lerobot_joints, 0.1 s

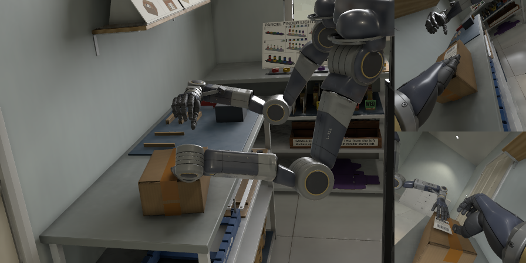R joints 7 39 6 61 87 -99 -74, 533 -62 198, -1 79 -62, 12 61 78, 35, tips 15 22 124, 21 72 125, 4 72 125, -12 73 121, -27 75 109. L joints 31 33 -19 72 64 -99 -80, 507 189 69, 7 -26 -96, -19 94 -27, 29, tips 55 -104 74, 27 -143 98, 4 -153 102, -18 -144 98, -40 -123 85. Torso joints 547. Base. Camera 317 1367 668, 13 -93 -33, -99 -10 -11
{"right_j1.pos": 7.4, "right_j2.pos": 39.1, "right_j3.pos": 5.9, "right_j4.pos": 61.3, "right_j5.pos": 86.6, "right_j6.pos": -99.3, "right_j7.pos": -74.0, "right_grip.pos": 37, "right_thumb_x.pos": 14.7, "right_thumb_y.pos": 22.1, "right_thumb_z.pos": 124.5, "right_index_x.pos": 21.4, "right_index_y.pos": 72.4, "right_index_z.pos": 125.0, "right_middle_x.pos": 3.9, "right_middle_y.pos": 72.5, "right_middle_z.pos": 125.4, "right_ring_x.pos": -12.3, "right_ring_y.pos": 72.9, "right_ring_z.pos": 121.4, "right_little_x.pos": -27.2, "right_little_y.pos": 74.7, "right_little_z.pos": 109.4, "left_j1.pos": 31.2, "left_j2.pos": 33.4, "left_j3.pos": -18.6, "left_j4.pos": 72.0, "left_j5.pos": 64.2, "left_j6.pos": -98.6, "left_j7.pos": -80.5, "left_grip.pos": 30, "left_thumb_x.pos": 55.0, "left_thumb_y.pos": -103.9, "left_thumb_z.pos": 74.5, "left_index_x.pos": 26.5, "left_index_y.pos": -142.8, "left_index_z.pos": 98.0, "left_middle_x.pos": 4.3, "left_middle_y.pos": -153.4, "left_middle_z.pos": 102.0, "left_ring_x.pos": -17.9, "left_ring_y.pos": -143.9, "left_ring_z.pos": 97.6, "left_little_x.pos": -39.9, "left_little_y.pos": -123.0, "left_little_z.pos": 85.4, "t1.pos": 547.2, "forward.pos": 0.0, "left.pos": 0.0, "turn_left.pos": 0.0}

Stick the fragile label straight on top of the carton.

{"right_j1.pos": 8.8, "right_j2.pos": 39.6, "right_j3.pos": 6.3, "right_j4.pos": 62.2, "right_j5.pos": 87.0, "right_j6.pos": -101.3, "right_j7.pos": -72.4, "right_grip.pos": 45, "right_thumb_x.pos": 14.8, "right_thumb_y.pos": 16.8, "right_thumb_z.pos": 124.5, "right_index_x.pos": 21.4, "right_index_y.pos": 76.5, "right_index_z.pos": 125.0, "right_middle_x.pos": 3.9, "right_middle_y.pos": 76.7, "right_middle_z.pos": 125.4, "right_ring_x.pos": -12.3, "right_ring_y.pos": 77.1, "right_ring_z.pos": 121.4, "right_little_x.pos": -27.2, "right_little_y.pos": 79.4, "right_little_z.pos": 109.4, "left_j1.pos": 29.5, "left_j2.pos": 32.4, "left_j3.pos": -20.5, "left_j4.pos": 74.0, "left_j5.pos": 60.5, "left_j6.pos": -97.5, "left_j7.pos": -77.6, "left_grip.pos": 13, "left_thumb_x.pos": 55.3, "left_thumb_y.pos": -103.8, "left_thumb_z.pos": 74.5, "left_index_x.pos": 26.9, "left_index_y.pos": -140.3, "left_index_z.pos": 100.4, "left_middle_x.pos": 5.0, "left_middle_y.pos": -133.2, "left_middle_z.pos": 119.9, "left_ring_x.pos": -18.4, "left_ring_y.pos": -144.0, "left_ring_z.pos": 98.1, "left_little_x.pos": -39.8, "left_little_y.pos": -123.1, "left_little_z.pos": 85.4, "t1.pos": 546.5, "forward.pos": 0.0, "left.pos": 0.1, "turn_left.pos": 0.1}
